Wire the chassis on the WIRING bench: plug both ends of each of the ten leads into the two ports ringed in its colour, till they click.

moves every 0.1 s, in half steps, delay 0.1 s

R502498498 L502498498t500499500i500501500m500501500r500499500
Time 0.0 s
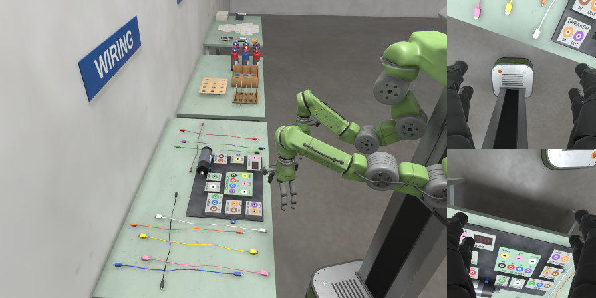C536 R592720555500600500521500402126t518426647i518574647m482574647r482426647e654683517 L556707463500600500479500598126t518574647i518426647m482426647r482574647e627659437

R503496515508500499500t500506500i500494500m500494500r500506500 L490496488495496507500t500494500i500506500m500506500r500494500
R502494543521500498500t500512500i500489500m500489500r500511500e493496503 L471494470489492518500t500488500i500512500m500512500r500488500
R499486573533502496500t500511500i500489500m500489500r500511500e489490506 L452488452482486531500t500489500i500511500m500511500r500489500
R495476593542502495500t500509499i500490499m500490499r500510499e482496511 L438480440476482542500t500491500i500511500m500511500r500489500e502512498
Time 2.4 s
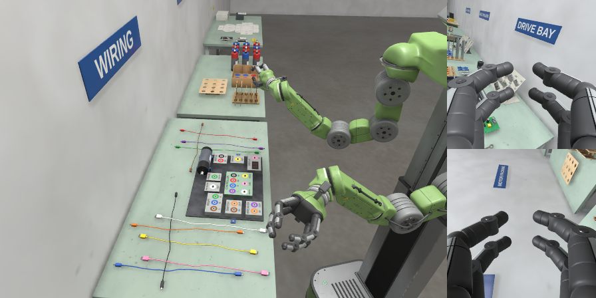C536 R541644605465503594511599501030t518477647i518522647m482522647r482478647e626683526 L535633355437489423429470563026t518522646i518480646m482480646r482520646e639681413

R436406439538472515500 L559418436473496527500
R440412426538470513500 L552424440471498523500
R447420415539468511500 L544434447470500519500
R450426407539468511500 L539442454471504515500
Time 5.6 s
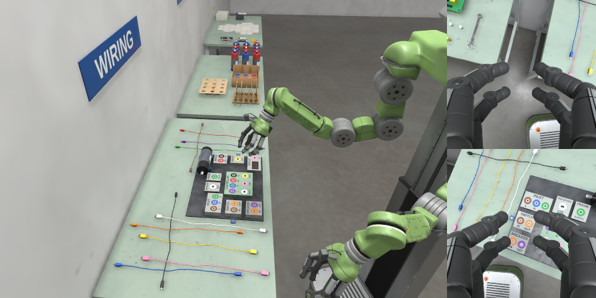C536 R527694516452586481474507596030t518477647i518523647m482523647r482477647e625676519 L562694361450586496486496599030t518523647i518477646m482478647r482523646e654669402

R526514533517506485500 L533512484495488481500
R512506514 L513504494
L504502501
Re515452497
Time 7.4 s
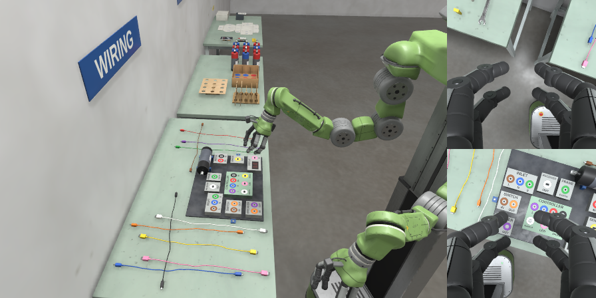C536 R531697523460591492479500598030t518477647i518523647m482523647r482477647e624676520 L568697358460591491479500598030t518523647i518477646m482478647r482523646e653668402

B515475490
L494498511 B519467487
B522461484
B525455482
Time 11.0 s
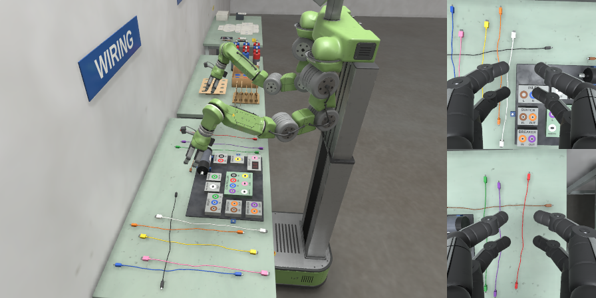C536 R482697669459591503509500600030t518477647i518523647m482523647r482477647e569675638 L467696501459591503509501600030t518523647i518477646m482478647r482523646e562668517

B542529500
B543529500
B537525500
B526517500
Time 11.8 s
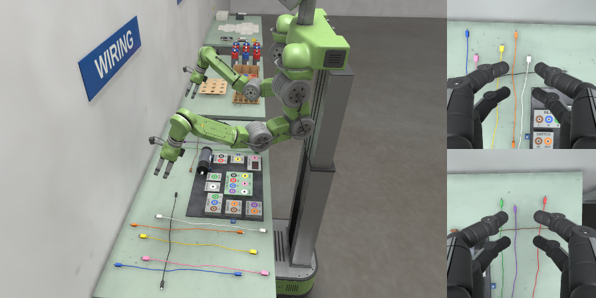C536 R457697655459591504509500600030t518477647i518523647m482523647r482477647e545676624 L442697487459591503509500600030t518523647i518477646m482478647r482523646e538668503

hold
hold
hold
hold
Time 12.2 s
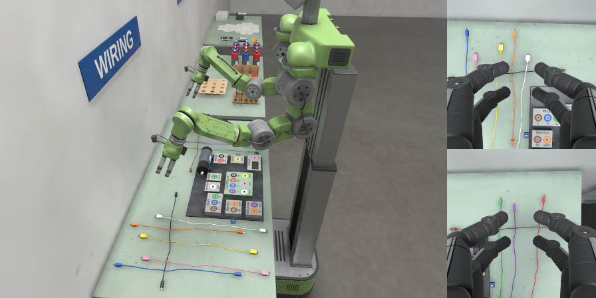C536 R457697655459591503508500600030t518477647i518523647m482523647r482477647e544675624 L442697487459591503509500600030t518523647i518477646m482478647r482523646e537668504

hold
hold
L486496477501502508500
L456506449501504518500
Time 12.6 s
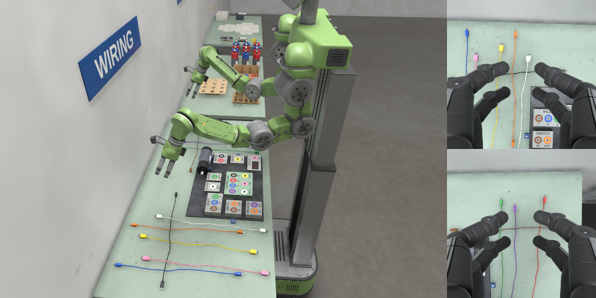C536 R457697655459591503509500600030t518477647i518523647m482523647r482477647e545676624 L442697487459591504509500600030t518523647i518477646m482478647r482523646e537668503

L435528433503504529500
L429550434505506538500
L444568451505508542500
L464582473504506543500
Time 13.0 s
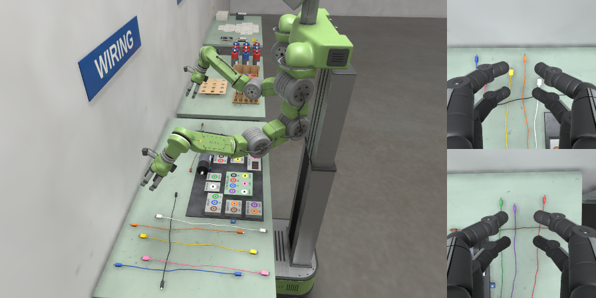C536 R456697655460591503508500600030t518477647i518523647m482523647r482477647e544675624 L427704474441580508513499599030t518523647i518477646m482478647r482523646e534673498

L484594497504506543500
R506498503 L497602516505506542500
L505604527505504538500
L510602534506504532500
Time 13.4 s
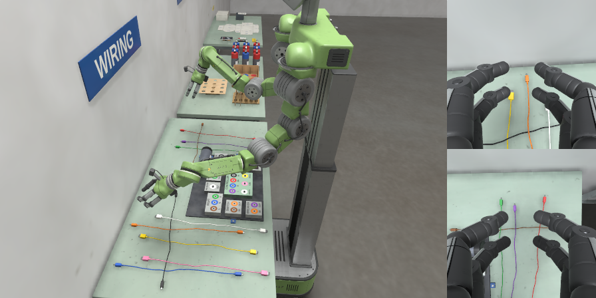C536 R457697655459591503509500600030t518477647i518523647m482523647r482477647e544676624 L423724474421559515518500598030t518523647i518477646m482478647r482523646e541686499

L517600540505504527500
L522594545504502525500
L528586546504502521500
L532578549505502519500
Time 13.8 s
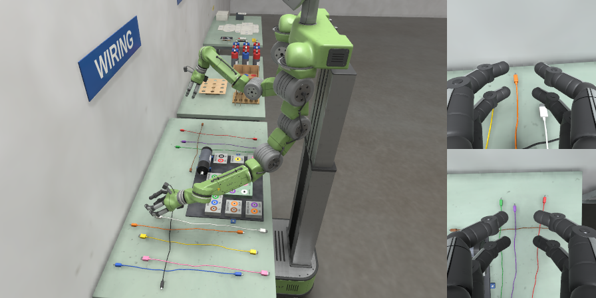C536 R456697655459591503508500600030t518477647i518523647m482523647r482477647e544675624 L426745483412543519521500598030t518523647i518477646m482478647r482523646e548695503

L534572549503502517500
L532566547501502514500
L524548535500502510500
L514528523501502506500
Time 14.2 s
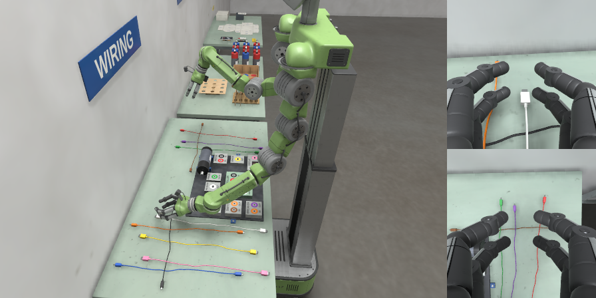C536 R457697655459591503509500600030t518477647i518523647m482523647r482477647e544675624 L433759493408532521522500598030t518523647i518477646m482478647r482523646e553701506

L506510511
L506502503
hold
L502498498
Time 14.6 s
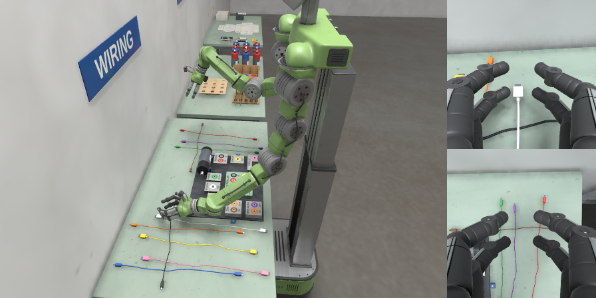C536 R456697655459591503508500600030t518477647i518523647m482523647r482477647e544675624 L434762495407531521523500597030t518523647i518477646m482478647r482523646e553702506

L500502500t500497500i500502500m500503500r500498500
L494520499500496500500t500495500i500504500m500504500r500496500
L486536497500490500500i500504500m500504500r500496500
L490538498t500496499i500505499m500506498r500495499
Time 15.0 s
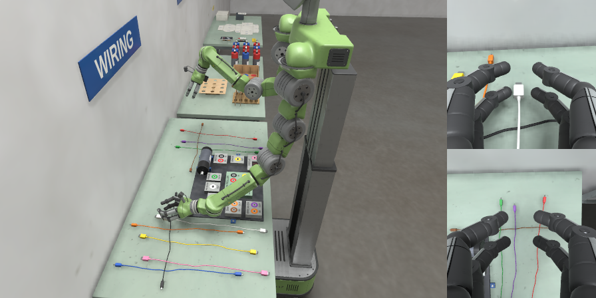C536 R457697655459591503508500600030t518477647i518523647m482523647r482477647e544675624 L433765495407531519521500598024t518519647i518479646m482480647r482520646e552702506

L496532499t500488496i500517494m500518493r500483494
L500522498t500498499i500502499m500503499r500498499
L502514498t500503501i500497502m500495502r500504502
hold
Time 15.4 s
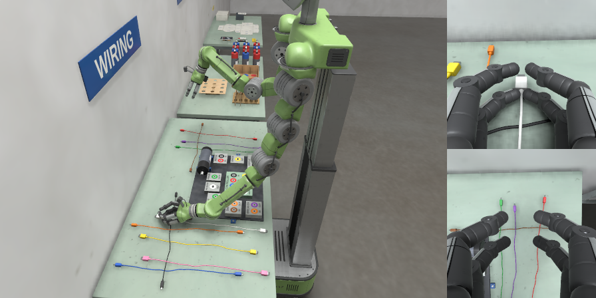C536 R456697655459591503508500600030t518477647i518523647m482523647r482477647e544675624 L431771495406531517518500598009t518513645i518488644m482490644r482512644e546702504

hold
Lm500497501r500503501
Lm500497501r500503501
hold
Lr500503501
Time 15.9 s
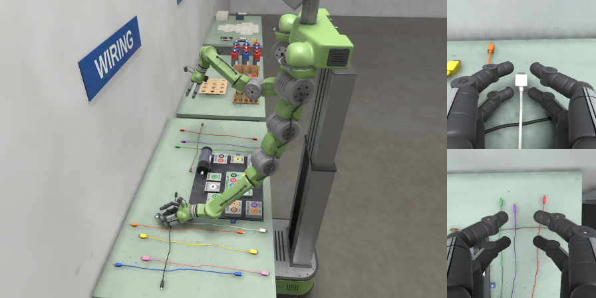C536 R457697655459591503508500600030t518477647i518523647m482523647r482477647e544675624 L431771495406531517518500598019t518517646i518483647m482482647r482517646e545702504

Lt500498501i500503500m500502501r500499501
Lt500496500i500505500m500505500r500496500
Lt500495500i500505500r500495500
Lt500495500i500505500m500507500r500494500
Lt500495500i500505500m500506500r500494500
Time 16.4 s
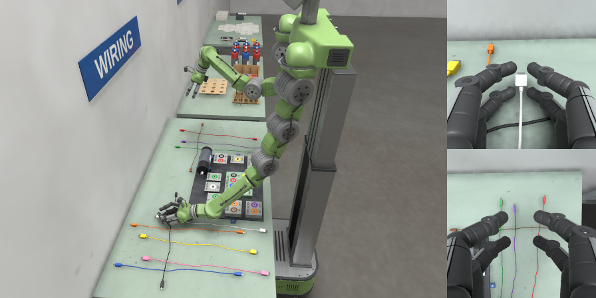C536 R457697655459591503508500600030t518477647i518523647m482523647r482477647e544675624 L431771495406531517518500598010t518513646i518487647m482486647r482514647e545702504

L502500500t500495500i500505500m500506500r500494500
Lt500495500i500506500m500507499r500493499
Lt500495500i500505500m500507499r500493499
Lt500496498i500507497m500509496r500491496
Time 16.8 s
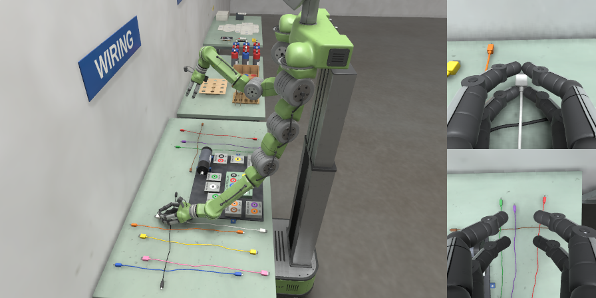C536 R457697655459591503508500600030t518477647i518523647m482523647r482477647e544675624 L431771495406531517518500598000t518507647i518493647m482490648r482510648e545702504

Lt500484490i500524485m500527484r500473484
Lt500489494i500517490m500521489r500479489
Lt500497498i500506497m500511495r500489495
Lt500501500i500501499m500507497r500493497
L502498500
L502492500
L502482500t500499499
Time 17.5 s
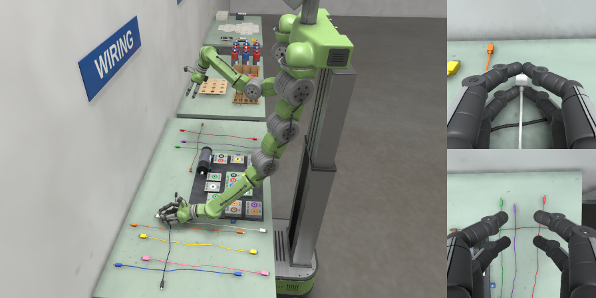C536 R457697655459591503508500600030t518477647i518523647m482523647r482477647e544675624 L431771495406531517518500598000t518507646i518494646m482490648r482510648e545702504

L500468498
L502458500500500500500
L501468504501500496500
L502482511499500492500
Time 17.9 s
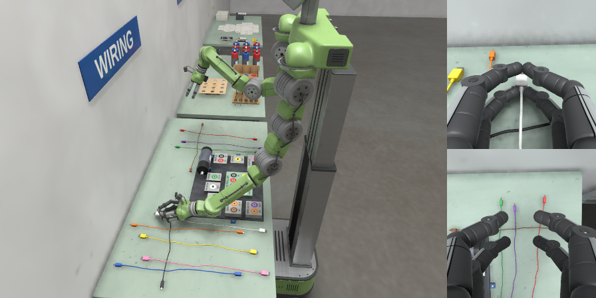C536 R456697655459591503509500600030t518477647i518523647m482523647r482477647e544675624 L431766495407531517518500598000t518508645i518494646m482490648r482510648e550702505

L501488516498500487500
L501488518497500485500t500498500i500503499
L500484520497500483500
L504482523498500479500
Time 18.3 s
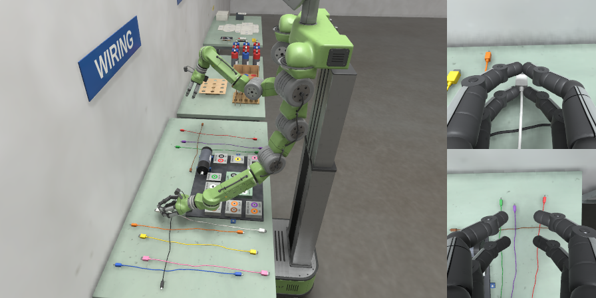C536 R456697655459591503509500600030t518477647i518523647m482523647r482477647e544675624 L431763498410539517518500598000t518507646i518494646m482490648r482510648e553701507

L504482525496498477500
L503482527495500475500t500498499
L505482527495500473500
L506482523495500471500
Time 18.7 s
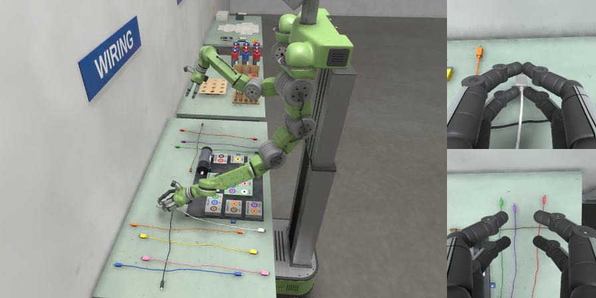C536 R457697655459591503509500600030t518477647i518523647m482523647r482477647e544675624 L432760504417554515518500598000t518507646i518494646m482490648r482510648e553695508

L506482523495498471500
L506482523495498471500
L507484526496500467500
L509482526495500462500
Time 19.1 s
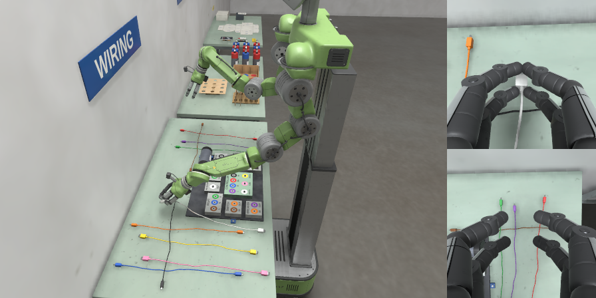C536 R456697655459591503508500600030t518477647i518523647m482523647r482477647e544675624 L433757509431571512517500599000t518507646i518494646m482490648r482510648e549686509

L513480529493498458500
L514480533492498454500
L518480536493500450500
L522480537493500448500
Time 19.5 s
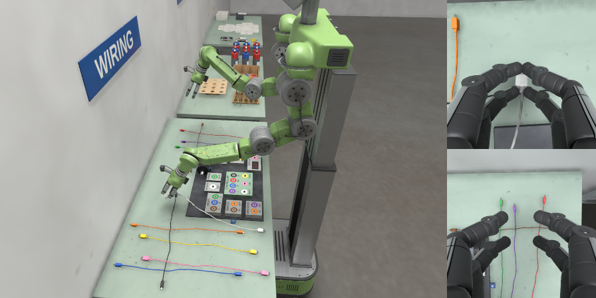C536 R457697655459591503509500600030t518477647i518523647m482523647r482477647e544675624 L437754515454589508516500599000t518507646i518494646m482490648r482510648e540679511

L526480537492500446500
Re498498500 L530480538492500444500e411462522
L537478539492498442500
L549478542492498442500
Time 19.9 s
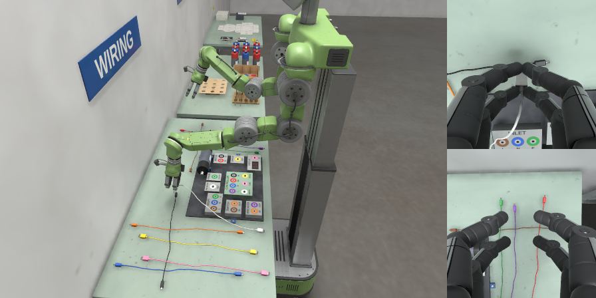C536 R456697655459591504509500600030t518477647i518523647m482523647r482477647e544675624 L442751522486599502516500599000t518507646i518494646m482490648r482510648e523669515

L567470547495498448500
L588466551497498459500
L603466549498498475500
L610468543500498490500
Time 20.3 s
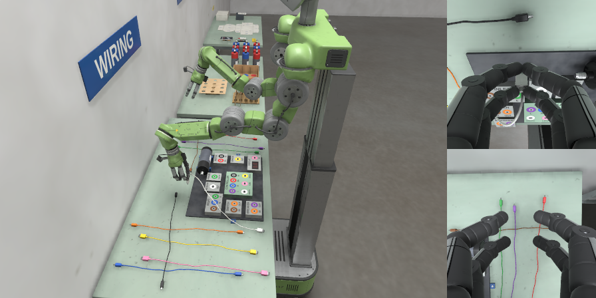C536 R456698655460591503508500600030t518477647i518523647m482523647r482477647e545675624 L457745532527596496514500599000t518507646i518494646m482490648r482510648e514662521

L618470534
L621474526503496496500
L619484518503496496500
L616490509
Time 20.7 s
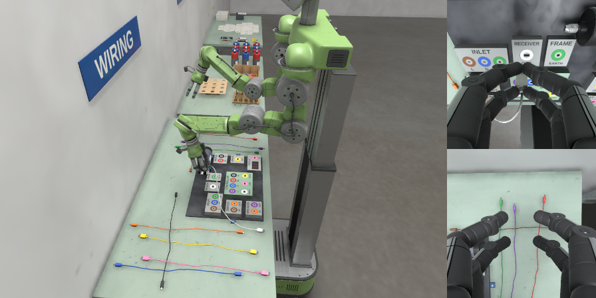C536 R457697655459591503509500600030t518477647i518523647m482523647r482477647e545675624 L481738539530595496512501599000t518507646i518494646m482490648r482510648e534660521

L618500497503498496500
L621508486503496496500
L623518472
L619524463503498496500
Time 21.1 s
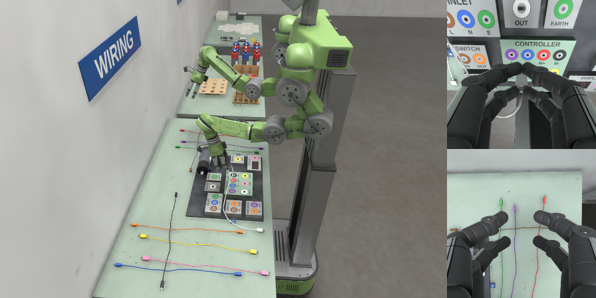C536 R456697655460591503508500600030t518477647i518523647m482523647r482477647e544675624 L505737539530595496510501599000t518507646i518494646m482490648r482510648e559670514

L590524466
L551518475
L523510488
hold
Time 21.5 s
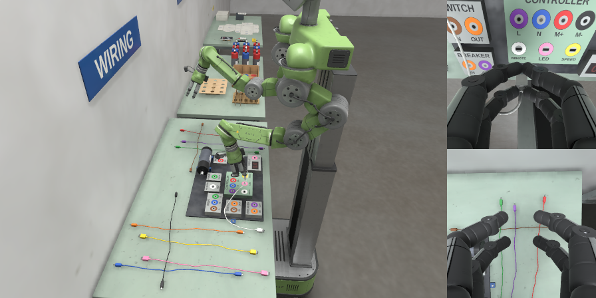C536 R457697655459591503508500600030t518477647i518523647m482523647r482477647e544675624 L524742532530595498509499600000t518507646i518494646m482490648r482510648e576671508

hold
hold
hold
hold
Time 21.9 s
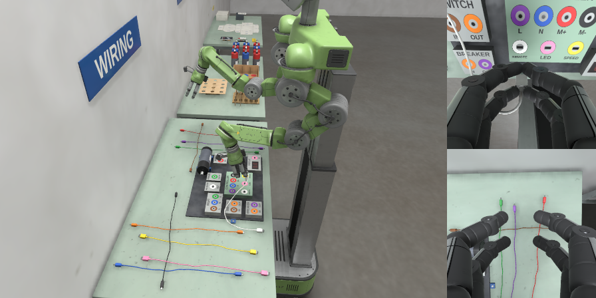C536 R456697655460591503508500600030t518477647i518523647m482523647r482477647e544675624 L524742532531595498509499600000t518507646i518494646m482490648r482510648e577671508

hold
L501500496
hold
hold
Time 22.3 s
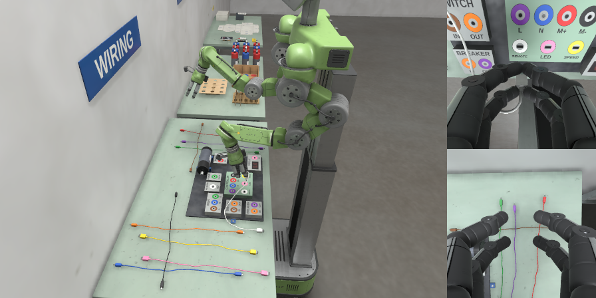C536 R457697655459591503509500600030t518477647i518523647m482523647r482477647e544675624 L524742532531595498509499600000t518507646i518494646m482490648r482510648e577671508

hold
hold
L461514501498498502500
L428530503
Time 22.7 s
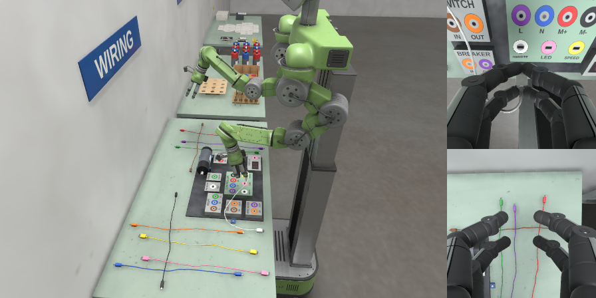C536 R456697655459591503508500600030t518477647i518523647m482523647r482477647e544675624 L524742531531595498509499600000t518507646i518494646m482490648r482510648e577671508

L455542502498500502500
L507550497
L536550494
L538542495
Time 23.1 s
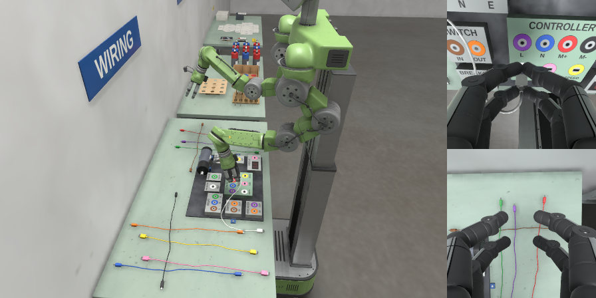C536 R456698655460591503508500600030t518477647i518523647m482523647r482477647e544675624 L516751532531595496509501600000t518507646i518494646m482490648r482510648e569676510

L531534498
L523526498
L513522498
L504520499
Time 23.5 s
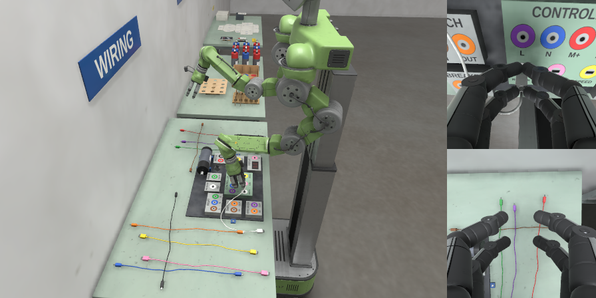C536 R457697655459591503509500600030t518477647i518523647m482523647r482477647e544675624 L523759531531595496509501600000t518507646i518494646m482490648r482510648e573678509

L502516498
L504514499
Lm500507497
hold
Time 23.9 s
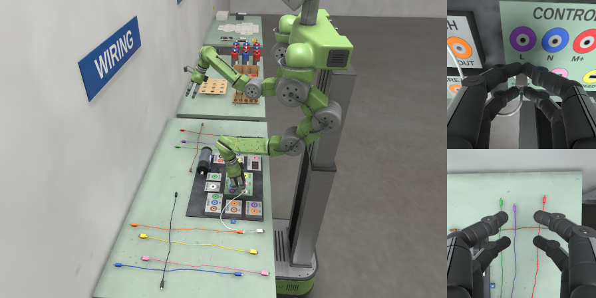C536 R456697655459591503508500600030t518477647i518523647m482523647r482477647e544675624 L523761531531595496509501600000t518507646i518494646m482490647r482511647e573679509

hold
hold
L507514497
L507522497
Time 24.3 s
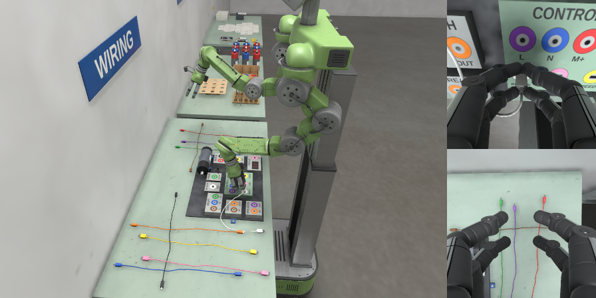C536 R457697655459591503508500600030t518477647i518523647m482523647r482477647e544675624 L523761531531595496509501600000t518507646i518494646m482490647r482511647e573680509

L509526496
L511528496
hold
hold
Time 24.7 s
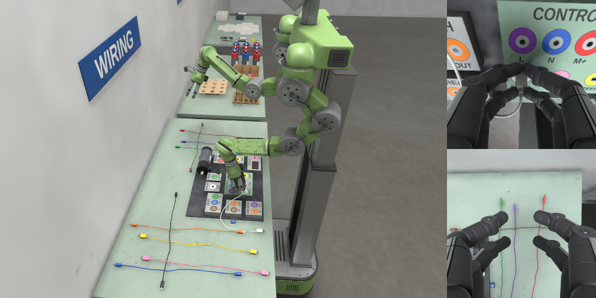C536 R457697655459591503508500600030t518477647i518523647m482523647r482477647e544675624 L523763531531595496509501600000t518507646i518494646m482489646r482510646e573680509

L505514497
L503506496
L503504496
hold
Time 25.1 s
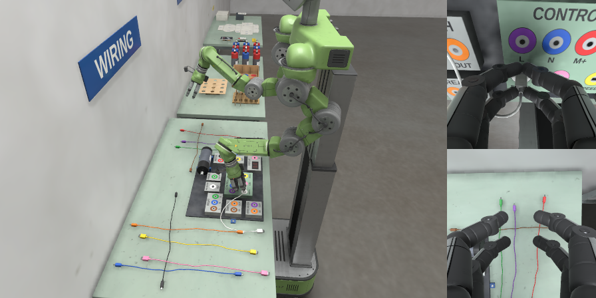C536 R457697655459591503508500600030t518477647i518523647m482523647r482477647e544675624 L523763531531595496509501600000t518507646i518494646m482489647r482510647e572680509

hold
L504510499
L505514497
L507518497
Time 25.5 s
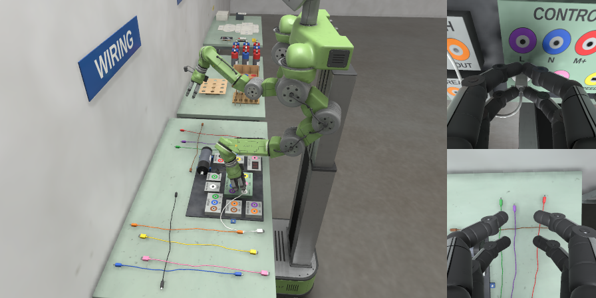C536 R457697655459591503508500600030t518477647i518523647m482523647r482477647e544675624 L523763531531595496509501600000t518507646i518494646m482489647r482510647e573680509

L507522495
L509528496
L509530496
L509530496
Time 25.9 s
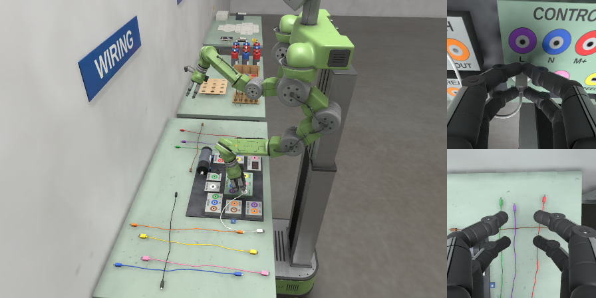C536 R457697655459591503508500600030t518477647i518523647m482523647r482477647e544675624 L523763531531595496509501600000t518507646i518494646m482489646r482511646e572680509

hold
L507516495
L503506496
L503504496
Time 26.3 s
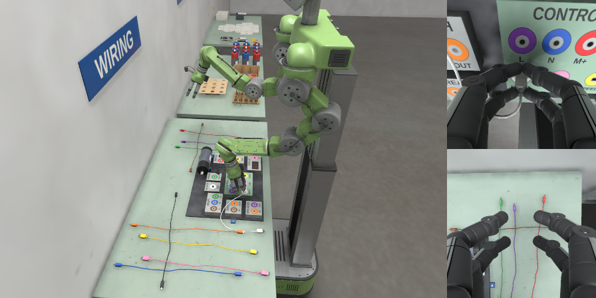C536 R457697655459591503508500600030t518477647i518523647m482523647r482477647e544675624 L523763531531595496509501600000t518507646i518494646m482489646r482510646e572680509

L504504499
hold
hold
L504502499
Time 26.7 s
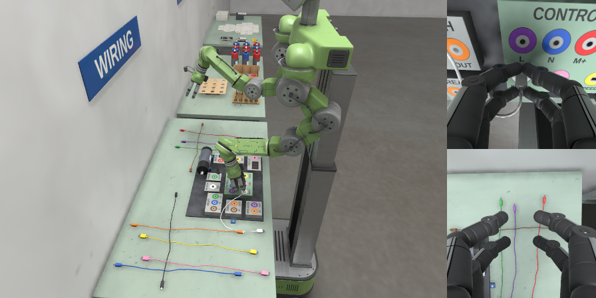C536 R457697655459591503508500600030t518477647i518523647m482523647r482477647e544675624 L523763531531595496509501600000t518507646i518494646m482489647r482510647e573680509

L502498498t500501500i500500499m500505498r500496498
Lt500504500i500496500m500500499r500501499
L502498498t500507501i500492501m500496500r500504500
L502494500r500504500
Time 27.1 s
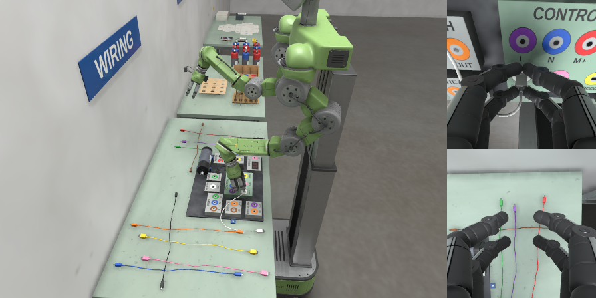C536 R456697655459591503508500600030t518477647i518523647m482523647r482477647e544675624 L523763531531595496509501600000t518509646i518493645m482490647r482511647e573680509

L502490500m500496500
L502482498
L502470498
L502456500e507492497
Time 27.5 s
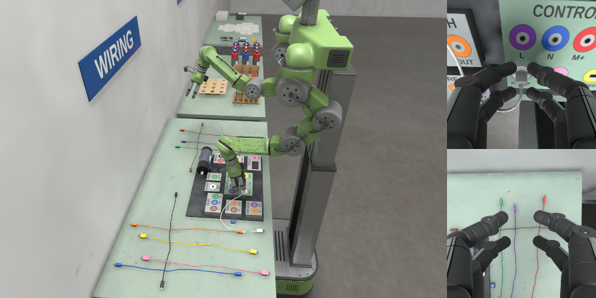C536 R457697655459591503509500600030t518477647i518523647m482523647r482477647e544675624 L523760531530595496509501600012t518514647i518486647m482486647r482514647e574679509

L498444502e507498497
L486442510502500502500e494500501
Re500498500 L468442520501500504500e479502506
L442430528502500509500e461494513
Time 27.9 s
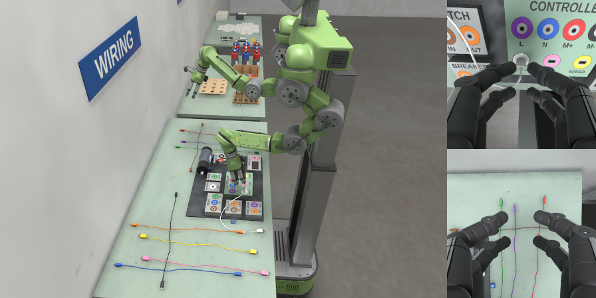C536 R457697655459591503509500600030t518477647i518523647m482523647r482477647e544676624 L522750532529596497509501600012t518514647i518486647m482485647r482515647e575677508

L423416531501500514500e450488519
L412412524501500516500e443486520
L406414513503500519500t500503500i500497500m500498500r500502500e441486522
L400418500502500521500t500508500i500492500m500492500r500508500e441484520
